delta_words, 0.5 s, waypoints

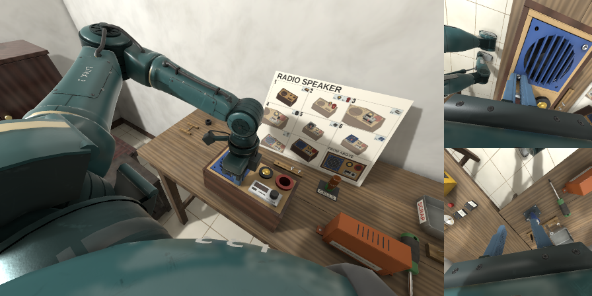R 531 256 -102, 0 100 1, -52 -1 85, 49. L 49 404 280, 1 100 0, 52 0 85, 9. Base. Head 37 45. Camera 1319, 0 71 71, 100 0 0

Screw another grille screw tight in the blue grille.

R right 0 L left 5 near 3 tipaway 1 cw 63 close 9 B500500500 E496500
